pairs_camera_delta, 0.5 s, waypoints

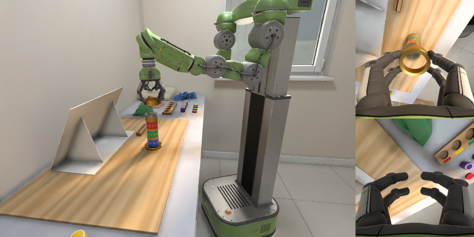R -170 -185 1278, 2 94 34, 75 -24 62, 22, tips 18 -19 130, 18 19 130, -18 19 130, -18 -19 131. L -118 -84 872, 3 94 34, 98 -9 16, 50, tips 19 32 146, 18 -34 146, -18 -32 146, -18 33 146. Base. Camera 1260, -2 -94 -34

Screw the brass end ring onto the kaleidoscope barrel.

R: position x=+1 y=+0 z=+0 thumb thumb_x=+0 thumb_y=+0 thumb_z=+0 index index_x=+0 index_y=+0 index_z=+0 middle middle_x=+0 middle_y=+0 middle_z=+0 ring ring_x=+0 ring_y=+0 ring_z=+0 | L: position x=-6 y=+19 z=+1 rotation rx=-0.4 ry=-1.5 rz=+0.0 grip=-15 thumb thumb_x=-1 thumb_y=-28 thumb_z=-10 index index_x=+0 index_y=+40 index_z=-16 middle middle_x=+0 middle_y=+39 middle_z=-15 ring ring_x=+0 ring_y=-39 ring_z=-16 | base forward=+0 left=+0 turn_left=+0.0
